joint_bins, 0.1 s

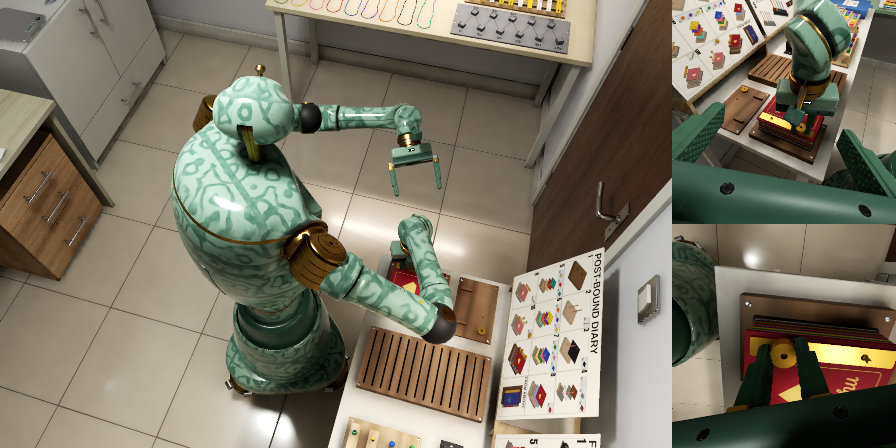R joints 55 51 -81 116 87 -97 35, 363 -220 85, 0 0 -100, 86 -51 0, 22. L joints 60 6 -52 66 -101 92 -112, 462 -105 273, -38 -83 -40, -86 48 -19, 110. Torso joints 373. Base. Camera -187 -711 1521, 27 44 -86, 84 -55 -2

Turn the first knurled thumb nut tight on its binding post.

128 128 128 128 128 128 128 1 128 128 128 128 128 128 128 255 128 128 128 128
